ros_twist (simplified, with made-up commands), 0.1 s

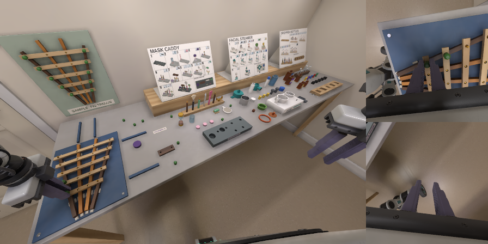R 290 -462 198, 1 0 -100, -62 -79 0, 30. L 338 403 45, 0 0 -100, 94 34 0, 14. Base. Head -7 45. Camera 151 -10 544, 70 -9 -71, -13 -99 0

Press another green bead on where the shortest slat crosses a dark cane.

right_twist: {linear: {x: 0.000, y: 0.000, z: 0.000}, angular: {x: 0.00, y: 0.00, z: 0.00}}
right_gripper: {position: 0.030}
left_twist: {linear: {x: 0.000, y: 0.000, z: -0.010}, angular: {x: 0.00, y: 0.00, z: 0.00}}
left_gripper: {position: 0.030}
cmd_vel: {linear: {x: 0.000, y: 0.000}, angular: {z: 0.00}}
head: {pan: 0.00, tilt: 0.00}
